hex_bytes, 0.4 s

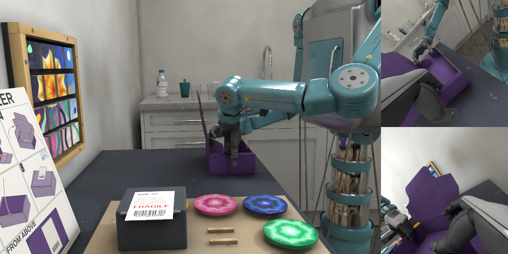R 116 252 1107, 1 16 -99, -99 -11 -3, 61, tips 13 9 124, 21 84 125, 4 85 125. L 116 272 896, -1 99 -15, 2 -15 -99, 25, tips 15 -18 125, 16 -74 125, 6 -43 72. Base. Camera 322, 0 18 98, 100 2 0

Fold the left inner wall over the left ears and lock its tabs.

8138008008008008005E68177FA80D8008008007FE7F680E8037E888D7DB80B80EC62800800800800800800800800800800800800
